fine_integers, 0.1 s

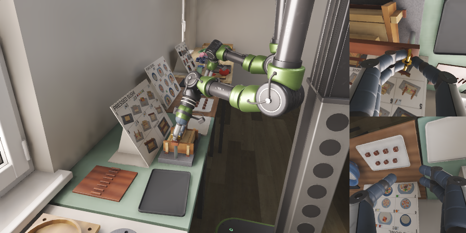R 381 -482 1011, 23 -19 -96, 12 98 -17, 39, tips 0 -29 145, 12 28 146, -12 28 146. L 423 62 926, 29 -13 -95, 4 99 -12, 8, tips 0 14 145, 12 -10 146, -12 -12 146. Base. Camera 186 951 1428, 24 -88 -41, -96 -27 0
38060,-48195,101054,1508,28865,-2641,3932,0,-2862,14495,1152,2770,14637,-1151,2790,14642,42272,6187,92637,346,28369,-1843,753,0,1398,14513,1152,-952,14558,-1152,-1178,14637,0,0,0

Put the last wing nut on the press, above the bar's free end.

38048,-48187,101065,1506,28862,-2651,3955,0,-2868,14492,1151,2778,14632,-1151,2798,14636,42277,6175,92583,1835,28379,-2063,0,0,409,14120,1151,-407,14329,-1151,-78,14237,-3,4,1
